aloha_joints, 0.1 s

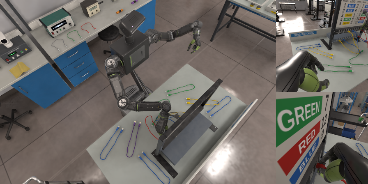R joints 74 27 -71 72 23 -101 134, 661 -277 204, 51 -4 -86, 1 -100 6, 0, tips 12 39 123, 15 61 127, 7 45 62, -11 43 56, -22 42 51. L joints -3 54 47 104 102 -102 11, 329 416 289, -11 -63 -77, -99 16 0, 14, tips 15 -27 124, 15 -67 126, 6 -43 74, -10 -41 66, -22 -40 59. Torso joints 450. Base. Camera 768 -560 1322, -39 30 -87, 69 72 -6
[-0.045, 0.951, 0.825, 1.812, 1.781, -1.777, 0.195, 0.14, 0.015, -0.027, 0.124, 0.015, -0.067, 0.126, 0.006, -0.043, 0.074, -0.010, -0.041, 0.066, -0.022, -0.040, 0.059, 1.286, 0.470, -1.242, 1.263, 0.404, -1.763, 2.330, 0.00, 0.012, 0.039, 0.123, 0.015, 0.061, 0.127, 0.007, 0.045, 0.062, -0.011, 0.043, 0.056, -0.022, 0.042, 0.051, 0.450, 0.000, 0.000, 0.000]

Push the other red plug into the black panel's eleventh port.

[-0.042, 0.953, 0.817, 1.806, 1.780, -1.774, 0.193, 0.15, 0.015, -0.026, 0.124, 0.015, -0.068, 0.126, 0.006, -0.043, 0.074, -0.010, -0.041, 0.066, -0.022, -0.040, 0.059, 1.288, 0.453, -1.244, 1.238, 0.400, -1.732, 2.324, 0.00, 0.019, 0.069, 0.108, 0.022, 0.023, 0.107, 0.007, 0.045, 0.062, -0.011, 0.043, 0.056, -0.021, 0.042, 0.051, 0.450, 0.000, 0.000, 0.000]
